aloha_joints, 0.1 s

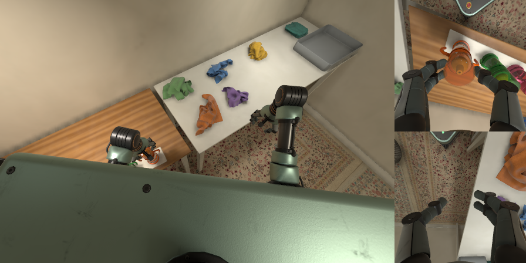R joints 10 3 106 4 -111 -49, 468 -245 247, 7 2 -100, 64 77 6, 51, tips 0 -35 145, 12 34 146, -12 34 146. L joints -26 9 128 3 -95 -30, 296 278 184, 10 7 -99, -82 57 -4, 46, tips 0 32 144, 12 -32 146, -12 -32 146. Torso joints 930. Base. Camera 113 8 874, 42 5 -91, 12 -99 0
[-0.462, 0.152, 2.226, 0.057, -1.659, -0.522, 0.37, 0.000, 0.032, 0.144, 0.012, -0.032, 0.146, -0.012, -0.032, 0.146, 0.166, 0.048, 1.848, 0.072, -1.944, -0.858, 0.40, 0.000, -0.035, 0.145, 0.012, 0.034, 0.146, -0.012, 0.034, 0.146, 0.930, 0.000, 0.000, 0.000]

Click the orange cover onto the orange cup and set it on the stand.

[-0.468, 0.152, 2.222, 0.055, -1.646, -0.521, 0.25, 0.000, -0.006, 0.128, 0.012, -0.001, 0.135, -0.012, -0.001, 0.136, 0.166, 0.048, 1.848, 0.072, -1.943, -0.858, 0.41, 0.000, -0.035, 0.145, 0.012, 0.034, 0.146, -0.012, 0.034, 0.146, 0.930, 0.000, 0.000, 0.000]
